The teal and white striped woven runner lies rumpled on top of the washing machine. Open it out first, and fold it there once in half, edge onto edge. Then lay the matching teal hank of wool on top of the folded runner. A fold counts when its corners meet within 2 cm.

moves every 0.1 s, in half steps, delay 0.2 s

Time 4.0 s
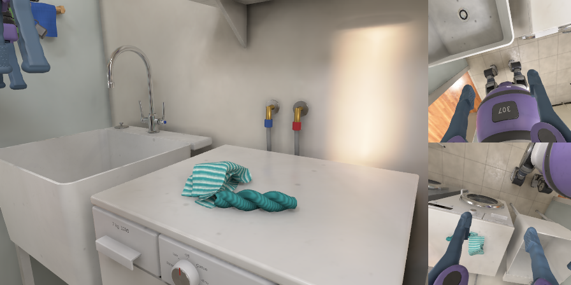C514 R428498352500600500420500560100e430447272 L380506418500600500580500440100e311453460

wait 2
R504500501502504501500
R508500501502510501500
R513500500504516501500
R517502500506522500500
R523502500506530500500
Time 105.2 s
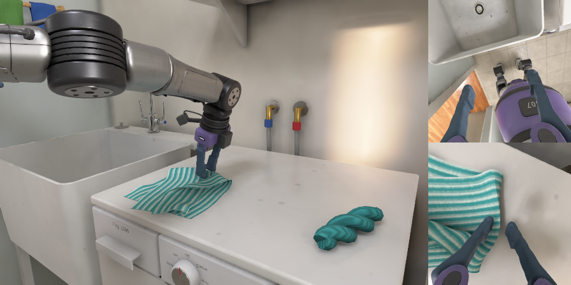C514 R489561430483594528559487580025e453493349 L354506437500600500580500440100e282457472

R491454484499518504500
R485478471497530508500e514466448
R482488468499534510500e514474443
R481488465499536510500
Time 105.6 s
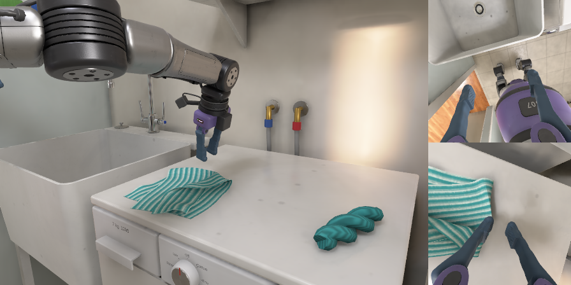C514 R489551430486594532564484575025e455487344 L354506437500600500580500440100e282457472

R481488465499534510500
R481488465499534510500
R480488467499534510500
R481490465496534511500
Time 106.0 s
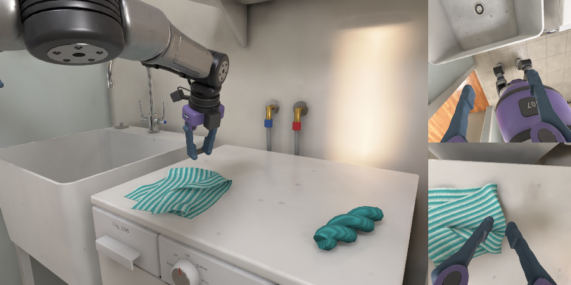C514 R484548422488593535583490555025e458482331 L354506437500600500580500440100e282457472

R482490466496534511500
R482492468499536508500
R481496470501536504500
R482498472501534503500e496486458
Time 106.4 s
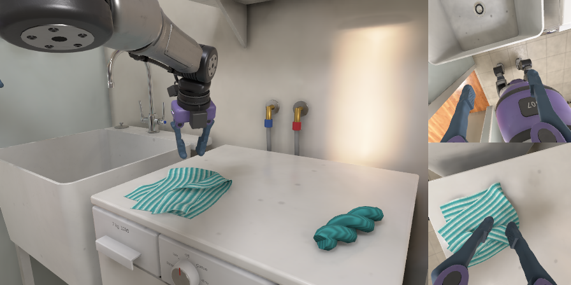C514 R480545415491593536595498531025e459479320 L354506437500600500580500440100e282457472

R483500475502536501500
R482502474502536501500
R482502474504536501500
R482502472504536501500
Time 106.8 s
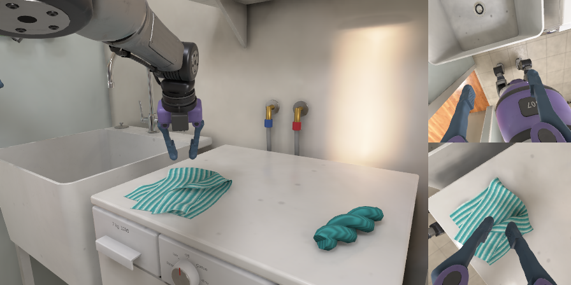C514 R476545408499592539600499504025e458477311 L354506437500600500580500440100e282457472

R482502472502536501500
R482502474502536501500e496516469
R482502474502536501500e497516473
R486504474502532501500e495506477
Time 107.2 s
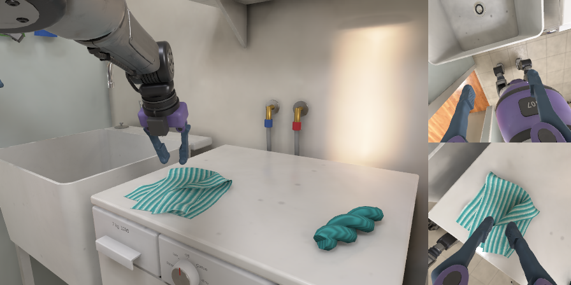C514 R472545403509591540598500480025e457477303 L354506437500600500580500440100e282457472

R492502487503520499500
R497500497500506500500
hold
hold
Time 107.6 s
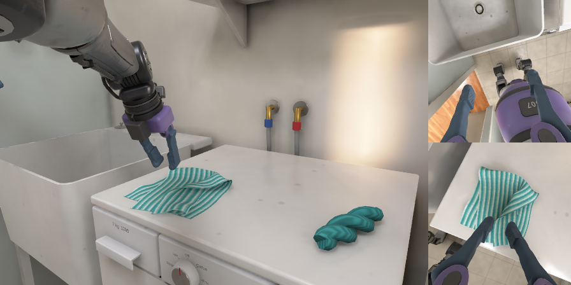C514 R469546397519590538589500455025e456479298 L354506437500600500580500440100e282457472

R480522501499498497487
R463542504496494494500
R466546505496494494500
R478544503
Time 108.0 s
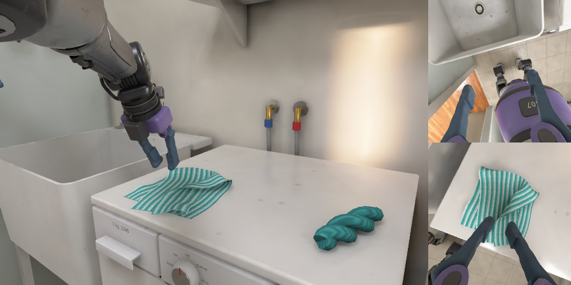C514 R467547398519591538590499456025e456480299 L354506437500600500580500440100e282457472

R489542500501498498500
R498540499
R500538500e503520510
R500534500e502518505
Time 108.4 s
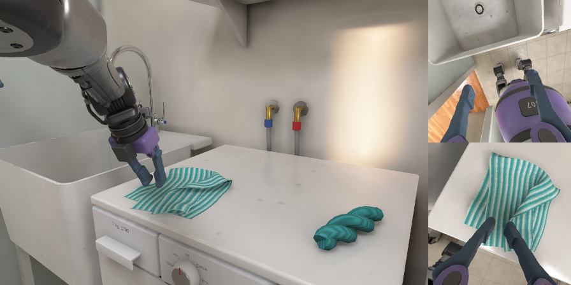C514 R462556398521591537591496458019e457481302 L354506437500600500580500440100e282457472

R500520500
hold
hold
hold
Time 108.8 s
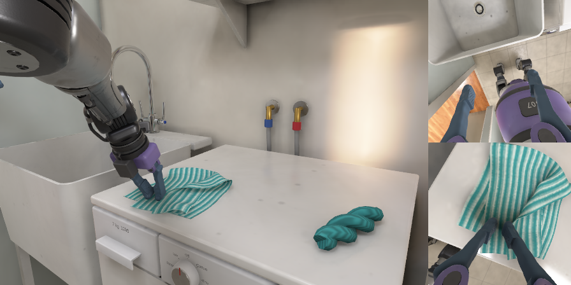C514 R462564398521590537591496459012e458485304 L354506437500600500580500440100e282457472

hold
R521502488500500500540
R541502481500500500540
R545504480500502500540
R536506483498502499540
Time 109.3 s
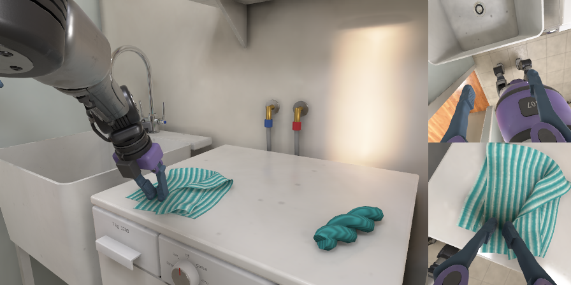C514 R465564397521590537591496459015e457485302 L354506437500600500580500440100e282457472

R523508489497500501540
R516510491498500499540
R508510496498500499532
R505502498
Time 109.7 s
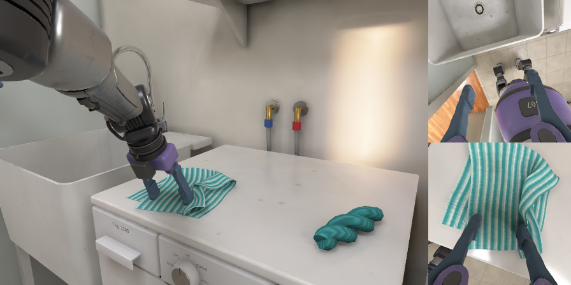C514 R471563394521590537591496458080e457485299 L354506437500600500580500440100e282457472

R516482491
R531458484
R530438481502498501500
R516430480506496502500
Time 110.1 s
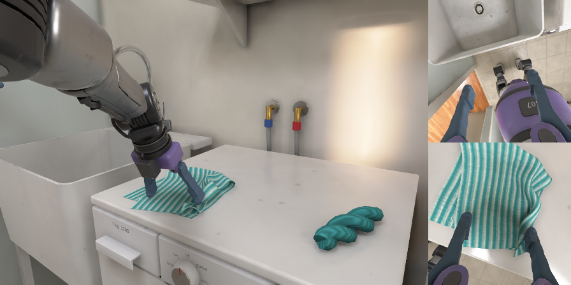C514 R474561393521591537591496458100e456485297 L354506437500600500580500440100e282457472

R477444487508494503500
R439464497508492503500
R426488505506492500500
R434504506
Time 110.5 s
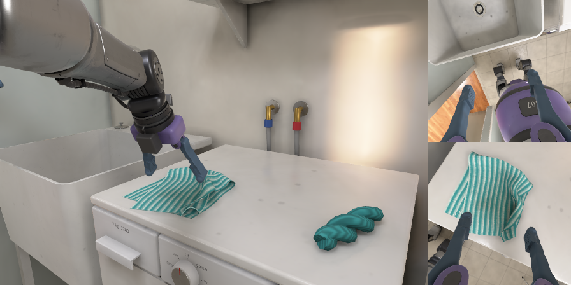C514 R473548389518589541592499462100e453485289 L354506437500600500580500440100e282457472

R462508505500498500500
R489504502
Re500494500
hold
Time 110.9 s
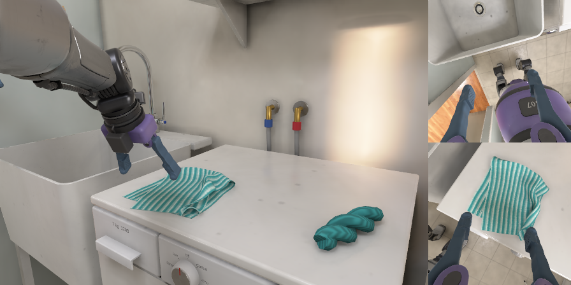C514 R462548390517588544593499464100e453486287 L354506437500600500580500440100e282457472

hold
R497526497500496500460
R496550494500494500460
R496554492500494500460
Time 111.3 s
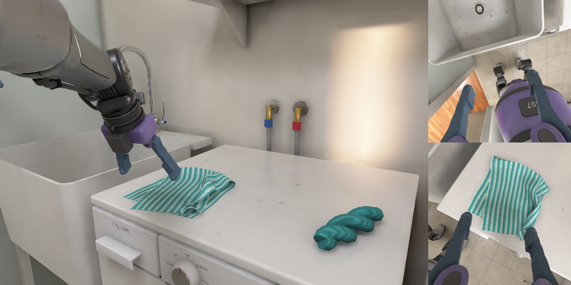C514 R462548390517588544593500464100e453485287 L354506437500600500580500440100e282457472

R496546494500494500460
R495536496500496500460
R498526499
R500520500
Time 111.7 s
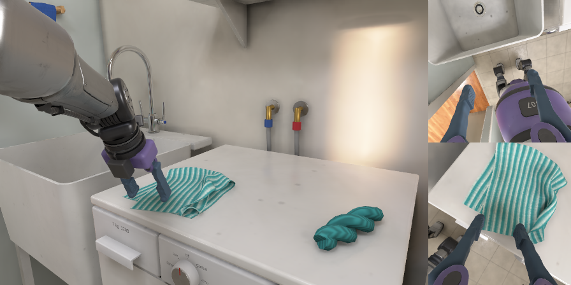C514 R461560389515588544595500469049e453487288 L354506437500600500580500440100e282457472

R501518498
R501512498
hold
R500506500499500502500
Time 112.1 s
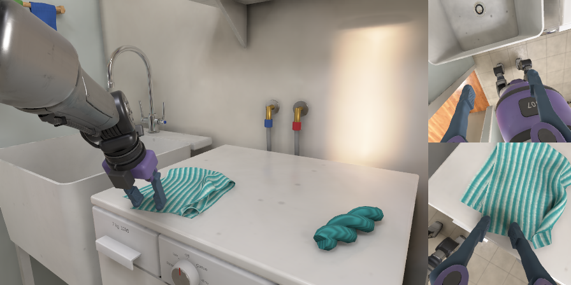C514 R460564389515588545595499470036e453488289 L354506437500600500580500440100e282457472

hold
hold
R490506503499500502490
R481506506499500502490
R479506505499500502490
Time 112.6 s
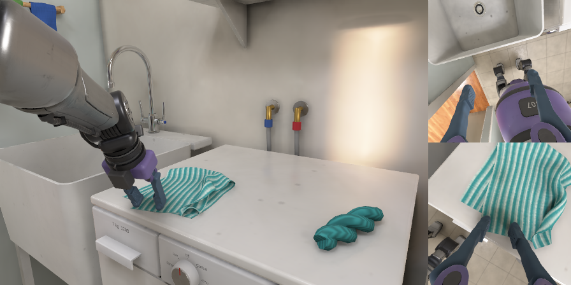C514 R460564389515588545595499470036e453488289 L354506437500600500580500440100e282457472

R482506504e502494507
R489506502499500502490e503494510
R496506501499500502490
R498506499499500502490
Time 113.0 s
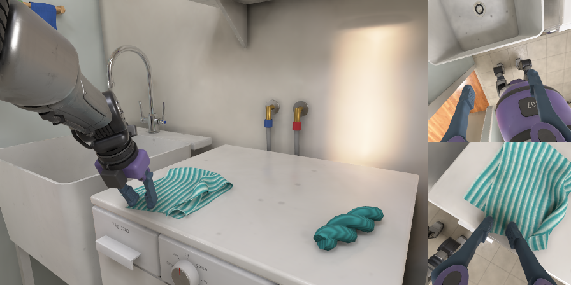C514 R457564390515588545595499470026e454487290 L354506437500600500580500440100e282457472

R498504499502500501492
R498504499500500500492
R498504499499500502492
hold
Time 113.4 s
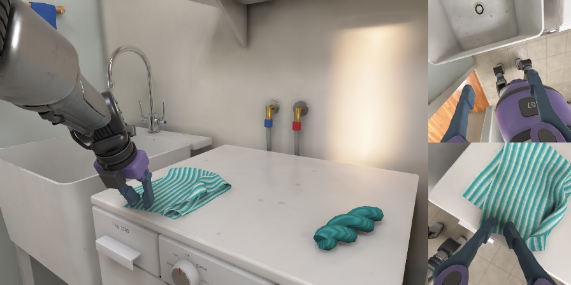C514 R456564390515588545595499470016e454487290 L354506437500600500580500440100e282457472

hold
R500502500500500500495
hold
hold
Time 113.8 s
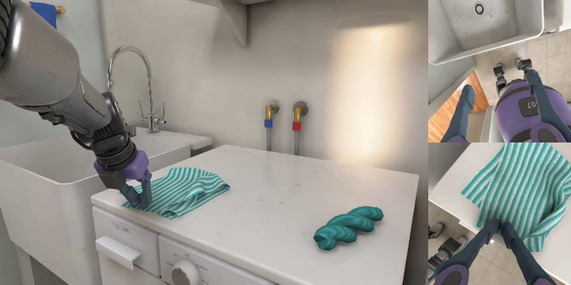C514 R456564390514588545595500470007e454487291 L354506437500600500580500440100e282457472

hold
hold
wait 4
R500492500500502500540
R500486500500506500540
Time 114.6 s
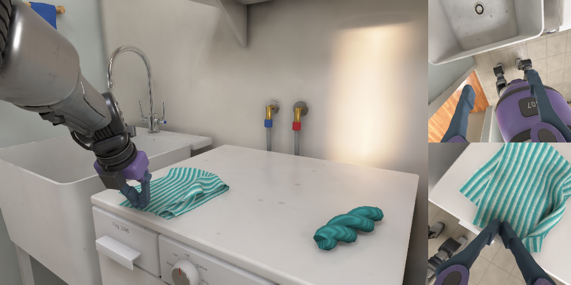C514 R456564390514588545595500470000e454487291 L354506437500600500580500440100e282457472

R497488503499518497540
R494494506499526497529
R495500507499522497500
R497506503499516497500
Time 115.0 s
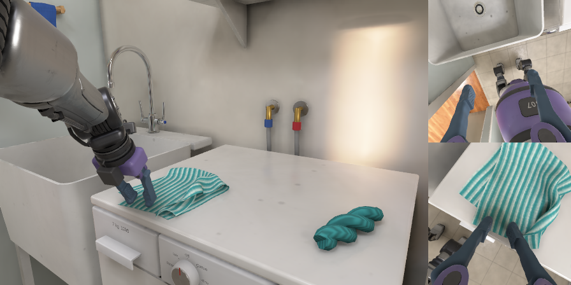C514 R456562390518588543593499463040e454487291 L354506437500600500580500440100e282457472

R500512500
R500512500
R500508500
hold
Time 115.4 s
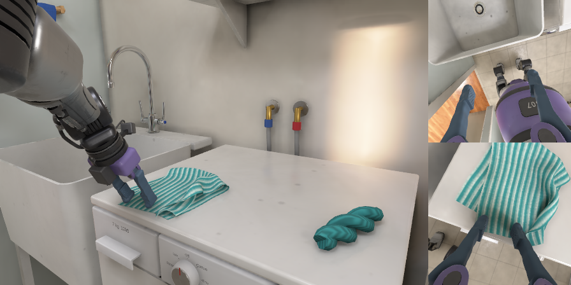C514 R455563391525588540588497452045e456487295 L354506437500600500580500440100e282457472

hold
hold
R508506494499500502490
R519506490500500500490
R524506485498500499490
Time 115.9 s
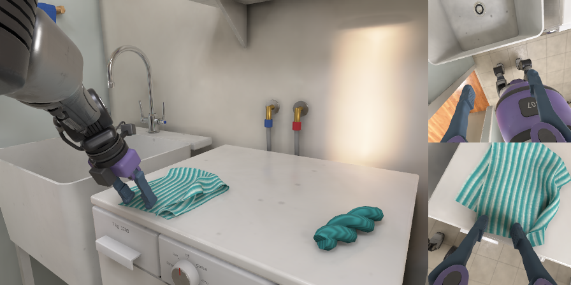C514 R455564391524588541588498452045e456487295 L354506437500600500580500440100e282457472

R522506487498500499490
R516506491500500500490
R506504496500500500490
R503504499498500499490
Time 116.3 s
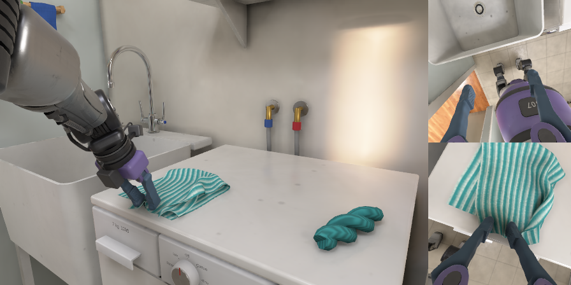C514 R460564389525588541588498452023e455488292 L354506437500600500580500440100e282457472

R500504500498500499493
R500504500500500500493
R500502500
R501502498499500502495
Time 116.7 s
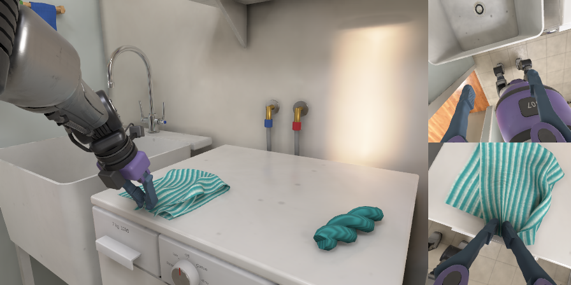C514 R460564389525588540588497452005e454488292 L354506437500600500580500440100e282457472

hold
hold
hold
hold
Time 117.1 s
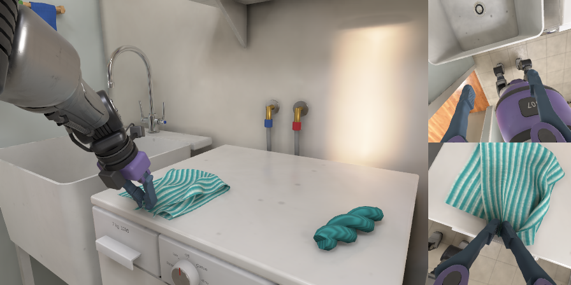C514 R460564388524588540588498452002e454488291 L354506437500600500580500440100e282457472

R498486506502502501500
R494468511501504503500
R490462516501506503500e502484511
R488468521501510503500
R484476528501516503500
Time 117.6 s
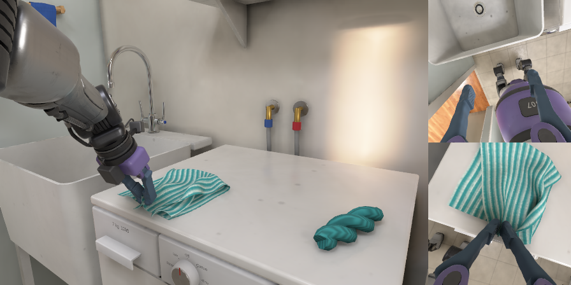C514 R459561390524588540587499450002e454487292 L354506437500600500580500440100e282457472

R478484532500518500500
R478496532500516500500
R482508527500514500500
R488520515
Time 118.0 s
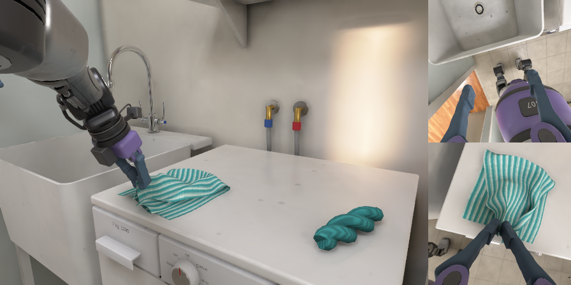C514 R456555395528588538581500441002e457484299 L354506437500600500580500440100e282457472

R494528506
R497530503
R497526503
R499514502
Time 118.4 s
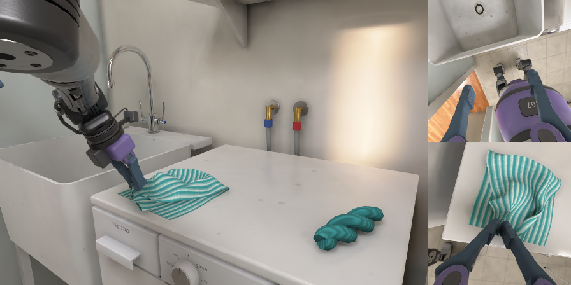C514 R453559399530588536577500437002e458484307 L354506437500600500580500440100e282457472

hold
hold
hold
R502502507500508500500
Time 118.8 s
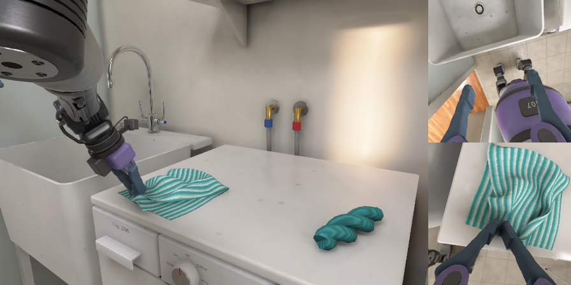C514 R453563400530588536577500437002e458486308 L354506437500600500580500440100e282457472

R502504513500514500500e503496527
R500506511501510498500e502496524
R501508504501504498500
R500506500500502500500
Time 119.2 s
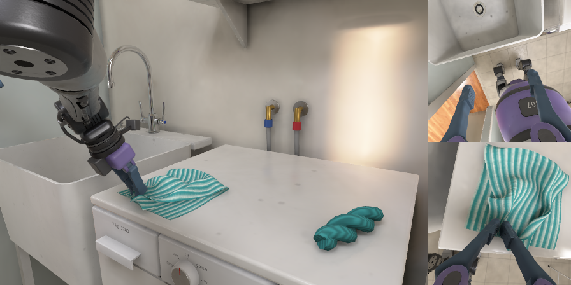C514 R453563401532588534573500432002e459486311 L354506437500600500580500440100e282457472

hold
hold
R490502509500500500540
R481502519500500500540
R481502519500500500540
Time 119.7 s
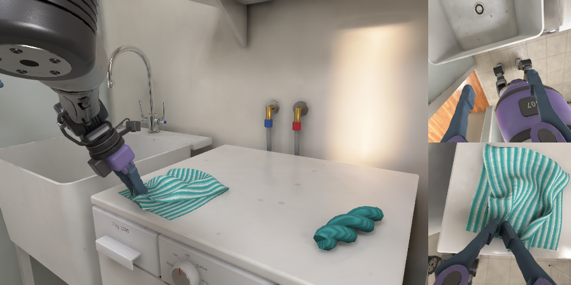C514 R453564402533588534572499431002e459485312 L354506437500600500580500440100e282457472

R484502515499500502538
R491506507
hold
hold
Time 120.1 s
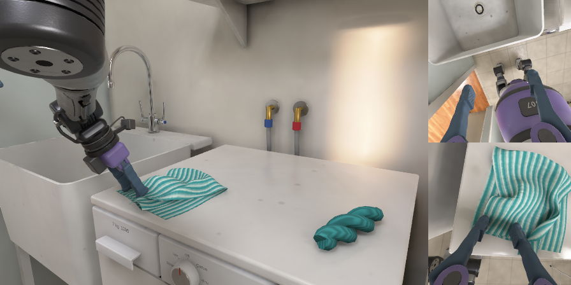C514 R449563405533588534573500431046e459485317 L354506437500600500580500440100e282457472

R500502500
R500482500
R503458499
R512442496e497472478
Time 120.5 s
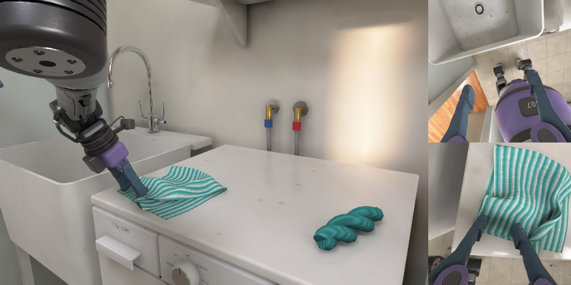C514 R449563406532588534573500431049e459485318 L354506437500600500580500440100e282457472

R522438491497500501500
R527448489497500503500
R527462489496500505500
R517480493
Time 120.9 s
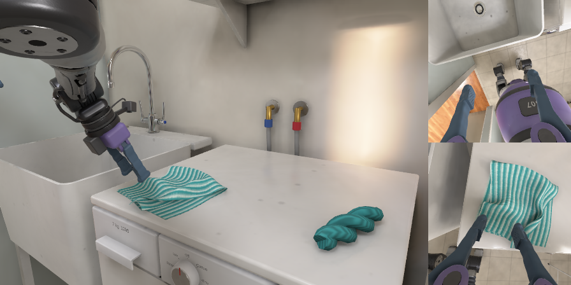C514 R451552405532589533573500431049e458481313 L354506437500600500580500440100e282457472

hold
hold
R504522489497494497460
R507542479493488495500
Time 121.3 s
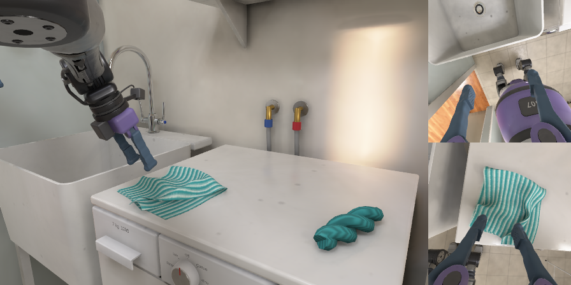C514 R455547403530590532573500431049e458479310 L354506437500600500580500440100e282457472

R506546483494490498500
R505540493496496499500
R501538496
R501538498e502508507
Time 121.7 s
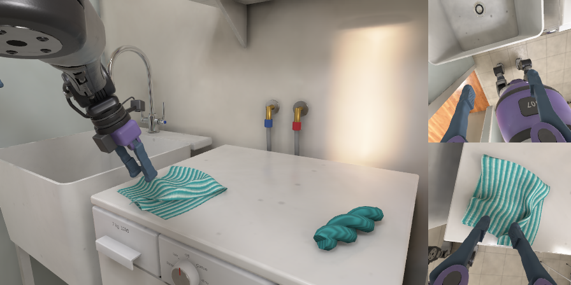C514 R456554400530590531577497436025e458482308 L354506437500600500580500440100e282457472

R500534500e502504511
R499528502
R500518500
hold
